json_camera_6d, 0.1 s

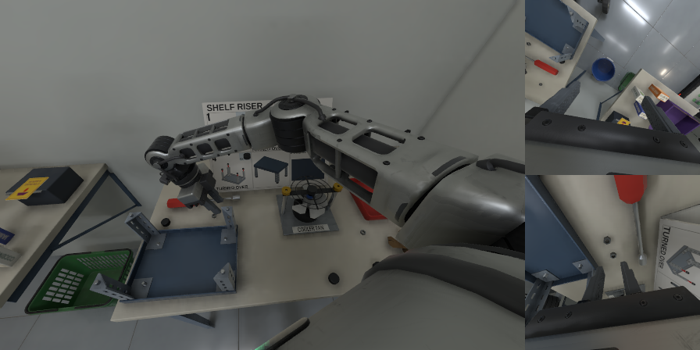R -134 89 521, 39 65 65, 0 -71 71, 30. L -493 35 230, 0 70 71, -90 31 -31, 110. Base. Head -26 46. Camera 499, 0 -70 -72
{"right": {"position": [-0.134, 0.089, 0.521], "rotation": [-0.921, 0.275, 0.276, 0.002, -0.705, 0.709], "gripper": 0.030}, "left": {"position": [-0.493, 0.035, 0.230], "rotation": [0.436, 0.644, -0.629, -0.900, 0.310, -0.306], "gripper": 0.110}, "base": [0.000, 0.000, 0.000], "head": [-0.450, 0.798]}

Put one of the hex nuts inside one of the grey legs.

{"right": {"position": [-0.116, 0.089, 0.527], "rotation": [-0.906, 0.263, 0.331, 0.045, -0.717, 0.695], "gripper": 0.030}, "left": {"position": [-0.493, 0.035, 0.230], "rotation": [0.436, 0.644, -0.629, -0.900, 0.309, -0.307], "gripper": 0.110}, "base": [0.000, 0.000, 0.000], "head": [-0.452, 0.796]}
